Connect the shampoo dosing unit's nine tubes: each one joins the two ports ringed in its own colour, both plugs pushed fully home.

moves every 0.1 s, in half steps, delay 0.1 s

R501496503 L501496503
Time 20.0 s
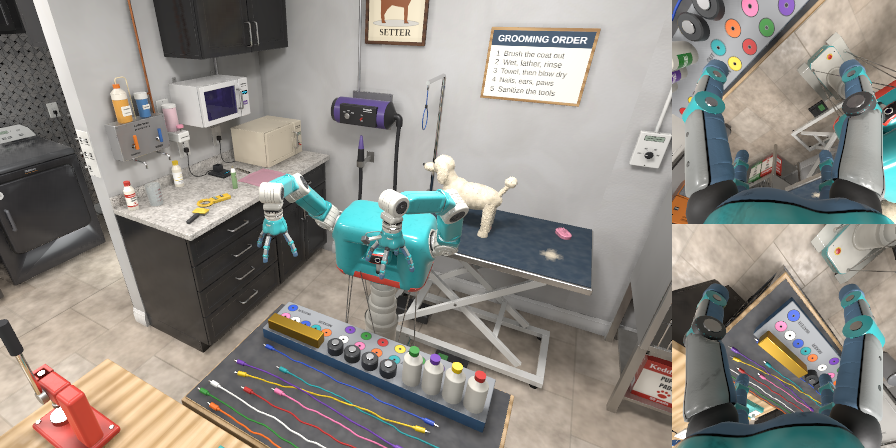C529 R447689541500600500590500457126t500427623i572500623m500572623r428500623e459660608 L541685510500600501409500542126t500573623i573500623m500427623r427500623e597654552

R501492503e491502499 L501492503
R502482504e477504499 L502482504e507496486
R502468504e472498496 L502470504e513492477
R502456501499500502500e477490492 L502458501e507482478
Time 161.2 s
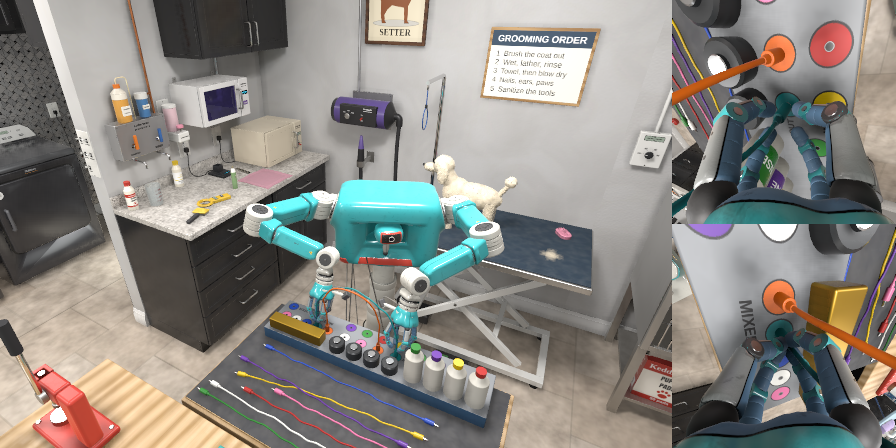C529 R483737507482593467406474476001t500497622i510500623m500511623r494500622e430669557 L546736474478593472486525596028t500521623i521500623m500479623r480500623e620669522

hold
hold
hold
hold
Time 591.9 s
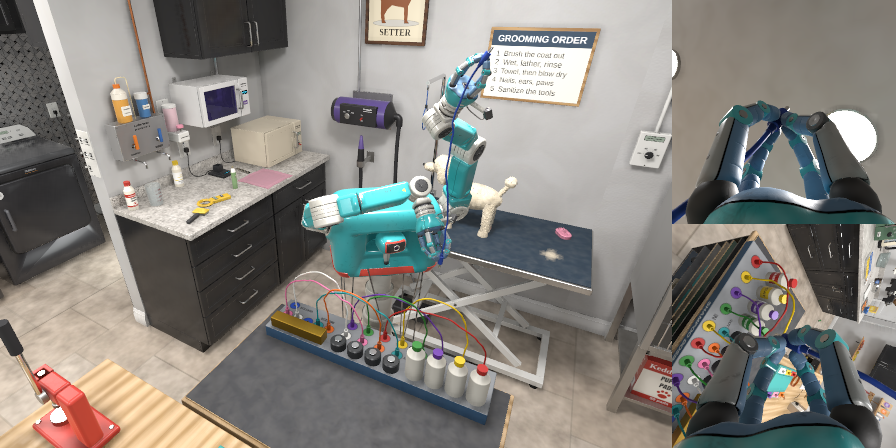C529 R574665491521570432447450431010t500494620i515500622m500517622r492500623e492640518 L582532487524420445595509530005t500505622i515500621m500486622r495500622e609607568

Li468502475m502531477
Li468502475m502531477
Li468502476m502531477
Li468502476m502531477
Li468502475m502531477
Li468502475m502531477
Li468502475m502531477
Li468502475m502531477
Li468502475m502531477
Li468502475m502531477
Li468502475m502531477
Li468502475m502531477
Li468502475m502531477
Li468502475m502531477
Li468502475m502531477
Li468502475m502531477
Li468502475m502531477
Li468502475m502531477
Li468502475m502531477
Li468502475m502531477
Li468502475m502531477
Li468502475m502531477
Li468502475m502531477
Li468502475m502531477
Li468502475m502531477
Rt500500501m500497499r503500498 Li468502475m502531477
R501498503t500493502i502500500m500502500r495500500 Li468502475m502531477
R501500503t500482502i510500501m500508501r483500501 Li468502475m502531477
R499502502t500477501i513500501m500511501r478500500 Li468502475m502531477
R499502502i512500501m500510501 Li468502475m502531477
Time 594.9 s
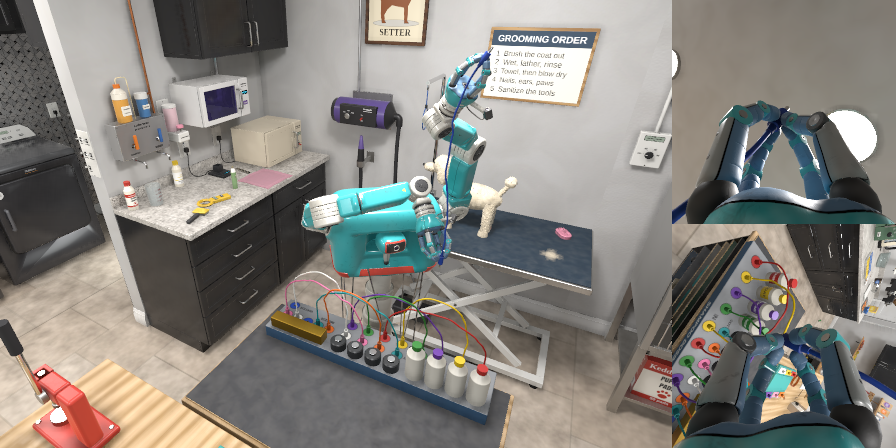C529 R574666491521570432447450431024t500483622i520500623m500520623r485500624e492640518 L582532487525420445595509530005t500505622i515500621m500486622r495500622e609607568

R499502502t500491500i507500500 Li468502475m502531477
Rt500498500m500503500r495500500 Li468502475m502531477
Rr499500500 Li468502475m502531477
Li468502475m502531477
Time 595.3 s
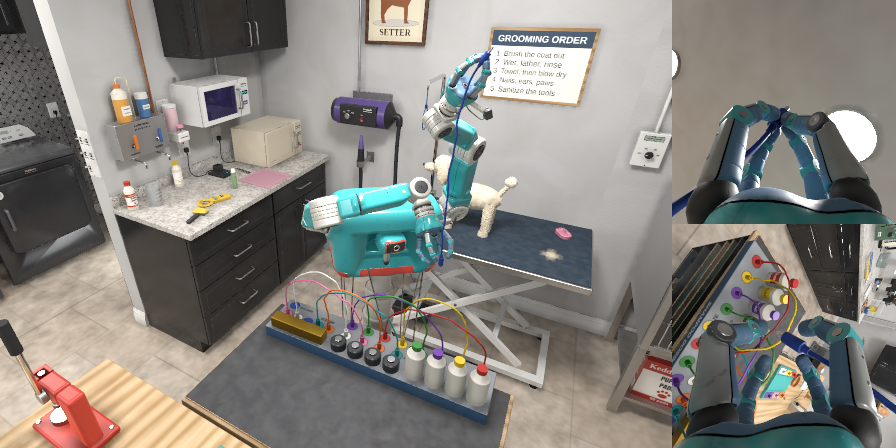C529 R574666491521570432447450431045t500470622i528500623m500528623r470500624e492641517 L582532487524420445595509530005t500505622i515500621m500486622r495500622e609607568

R501496503503500499500 Li468502475m502531477
R502496501504500501500 Li468502475m502531477
R500496500508500503500t500501501r501500500 Li468502475m502531477
R500494500509500504500 Li468502475m502531477
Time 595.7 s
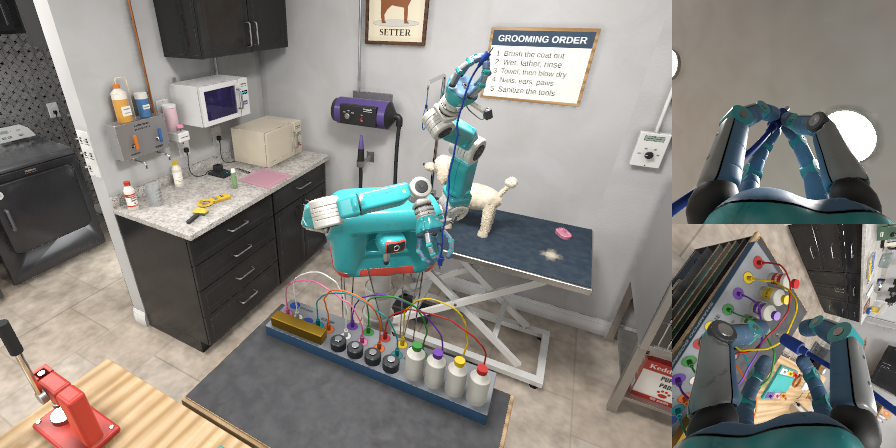C529 R574666491521572434447451430045t500471622i529500623m500529623r470500624e492641517 L582532487524420445595509530005t500505622i515500621m500486622r495500622e609607568

R502492501509500504500 Li468502475m502531477
R501492503509500504500 Li468502475m502531477
R499494502511500502500 Li468502475m502531477
R500494500508500503500 Li468502475m502531477
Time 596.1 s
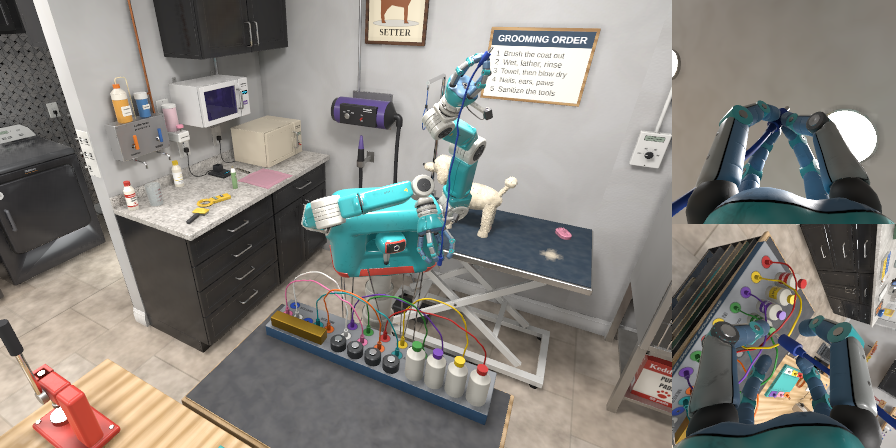C529 R574665491519578440449456427044t500471623i529500623m500529623r471500623e494641518 L582532487525420445595509530005t500505622i515500621m500486622r495500622e609607568

R500496500506500502500 Li468502475m502531477
Li468502475m502531477
Li468502475m502531477
R501496503 Li468502475m502531477
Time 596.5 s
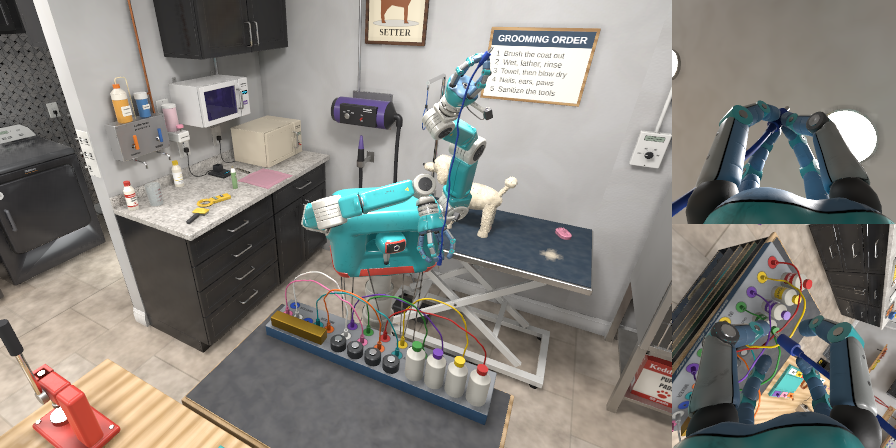C529 R574665491518580443449458425044t500472623i529500623m500529623r471500623e494641518 L582532487525420445595509530005t500505622i515500621m500486622r495500622e609607568

Li468502475m502531477
Li468502475m502531477
R499498502t500506500i496500500m500495500r506500500 Li468502475m502531477
R496500502 Li468502475m502531477
R494502501t500506500i496500500m500495500r506500500 Li468502475m502531477
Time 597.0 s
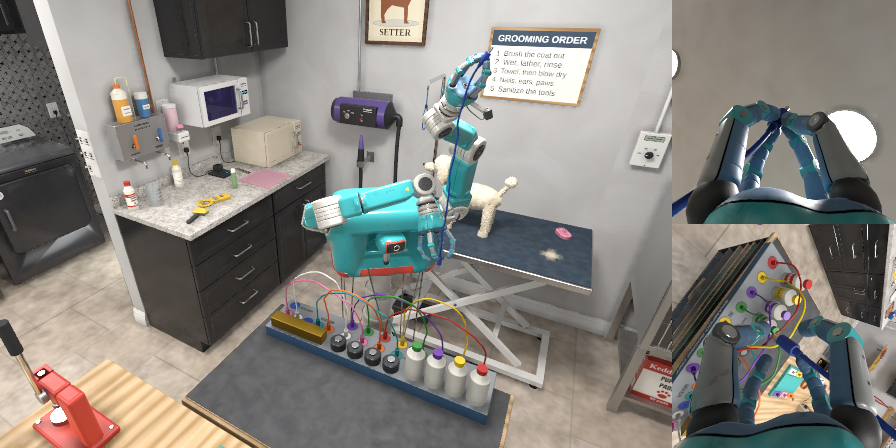C529 R574665491518580443449458425037t500476623i526500623m500526623r475500624e494641518 L582532487524420445595509530005t500505622i515500621m500486622r495500622e609607568

Rt500506500i495500500m500495500r506500500 Li468502475m502531477
Rt500506500m500495500r506500500 Li468502475m502531477
Rt500506500i496500500m500495500r506500500 Li468502475m502531477
Rt500506500i495500501m500494500r506500500 Li468502475m502531477
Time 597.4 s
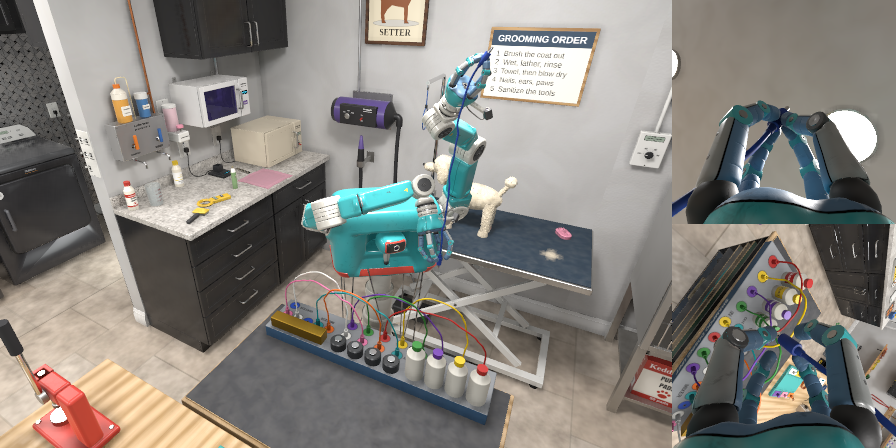C529 R573666491518580443449458425025t500482623i522500623m500520623r481500624e494641517 L582532487524420445595509530005t500505622i515500621m500486622r495500622e609607568

Rt500506500i495500501m500494500r506500500 Li468502475m502531477
Rt500506500i495500500m500494500r506500500 Li468502475m502531477
Rt500506499i493500499m500494499r507500499 Li468502475m502531477
Rt500506499i498500499m500496499r507500499 Li468502475m502531477
